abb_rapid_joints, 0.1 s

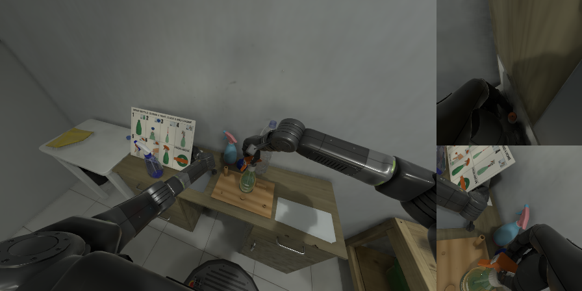R joints 82 26 -85 99 62 -61 34, 487 20 241, 0 0 -100, 72 70 0, 17, tips 15 31 124, 20 63 125, 4 62 125, -12 59 121, -28 60 109. L joints 40 13 -39 45 -34 -68 25, 588 385 15, -12 85 -52, -99 -11 5, 15, tips 15 -26 124, 15 -68 126, 6 -43 73, -10 -40 65, -22 -40 59. Torso joints 342. Base. Head 17 43. Camera 78 25 688, 69 22 -69, 30 -95 0
T_ROB_R: MoveAbsJ [81.7,25.7,-84.9,99.5,62.5,-60.7,34.0], vmax, fine, tool0;
T_ROB_R: g_MoveTo 16.7;
T_ROB_R: Set_thumb [14.7,30.9,124.3];
T_ROB_R: Set_index [19.8,63.4,125.0];
T_ROB_R: Set_middle [4.4,61.7,125.0];
T_ROB_R: Set_ring [-12.5,59.5,121.5];
T_ROB_R: Set_little [-27.7,59.6,109.1];
T_ROB_L: MoveAbsJ [39.8,13.3,-39.4,44.8,-33.7,-67.8,25.0], vmax, fine, tool0;
T_ROB_L: g_MoveTo 14.7;
T_ROB_L: Set_thumb [14.6,-26.1,124.2];
T_ROB_L: Set_index [15.3,-68.5,125.6];
T_ROB_L: Set_middle [6.4,-42.9,73.4];
T_ROB_L: Set_ring [-9.6,-40.4,65.5];
T_ROB_L: Set_little [-21.8,-39.5,59.3];
Set_torso [342.0];
Set_base [0.0,0.0,0.0];
Set_head [17.3,42.9];

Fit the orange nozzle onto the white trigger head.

T_ROB_R: g_MoveTo 2.1;
T_ROB_R: Set_thumb [14.7,65.9,108.3];
T_ROB_R: Set_index [19.8,43.4,116.9];
T_ROB_R: Set_middle [4.9,50.7,120.0];
T_ROB_R: Set_ring [-11.7,53.0,119.1];
T_ROB_L: MoveAbsJ [40.3,12.7,-39.5,43.5,-34.3,-67.7,26.0], vmax, fine, tool0;
T_ROB_L: Set_thumb [14.8,-26.5,124.2];
T_ROB_L: Set_index [15.1,-68.7,125.5];
T_ROB_L: Set_middle [6.5,-43.1,73.8];
T_ROB_L: Set_ring [-9.6,-40.4,65.6];
T_ROB_L: Set_little [-21.6,-39.5,59.5];
Set_base [0.1,0.0,0.0];
